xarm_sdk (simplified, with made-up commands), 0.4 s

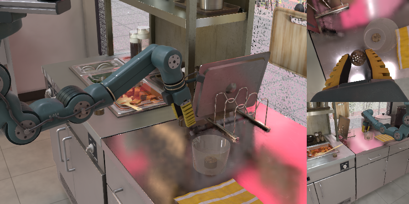R 418 398 141, 22 21 -95, 68 -73 0, 40. Base. Camera 621 -762 753, -24 88 -42, 97 25 -1
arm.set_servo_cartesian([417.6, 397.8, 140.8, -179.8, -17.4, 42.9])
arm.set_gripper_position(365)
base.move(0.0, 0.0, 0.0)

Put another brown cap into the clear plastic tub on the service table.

arm.set_servo_cartesian([494.7, 362.6, 126.1, -179.9, -17.9, 36.0])
arm.set_gripper_position(284)
base.move(-0.2, 0.2, 0.0)
